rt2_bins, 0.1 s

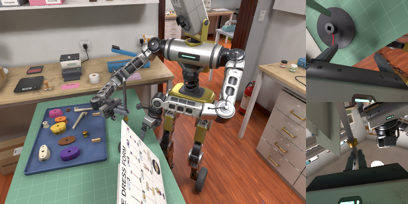R 498 -144 220, 13 98 17, -99 13 3, 9. L 414 -79 54, 12 -23 -97, -99 4 -13, 110. Base. Camera 1057 302 751, -73 -40 -56, -48 88 0

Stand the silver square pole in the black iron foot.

0 129 130 128 131 126 129 254 128 128 128 128 128 128 0 128 128 128
